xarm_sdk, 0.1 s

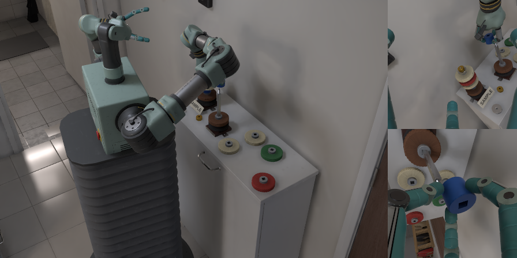R 466 140 254, 41 -8 -91, 89 -18 42, 35, tips 0 -21 147, 25 13 148, -25 12 148. L 239 381 422, 88 -47 -7, -47 -88 1, 142, tips 0 82 147, 71 -41 147, -71 -41 147. Base. Camera -183 -1300 1307, 27 72 -64, 93 -37 -2
right.set_servo_cartesian([466.4, 140.4, 254.5, 155.1, -0.4, 78.6])
right.set_gripper_position(208)
right.move_thumb(0.0, -20.9, 146.7)
right.move_index(24.9, 12.7, 148.1)
right.move_middle(-24.6, 11.9, 147.8)
left.set_servo_cartesian([238.7, 381.0, 421.7, 175.1, -86.0, -23.0])
left.set_gripper_position(850)
left.move_thumb(0.0, 82.0, 146.6)
left.move_index(71.1, -41.0, 146.5)
left.move_middle(-71.1, -41.0, 146.5)
base.move(0.0, 0.0, 0.0)

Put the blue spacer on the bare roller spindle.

right.set_servo_cartesian([457.8, 129.7, 253.1, 154.8, 0.1, 68.6])
right.set_gripper_position(119)
right.move_thumb(0.0, -21.4, 146.8)
right.move_index(5.2, 10.5, 141.2)
right.move_middle(-4.8, 9.9, 140.9)
left.set_servo_cartesian([239.3, 381.4, 421.4, 175.4, -86.0, -23.2])
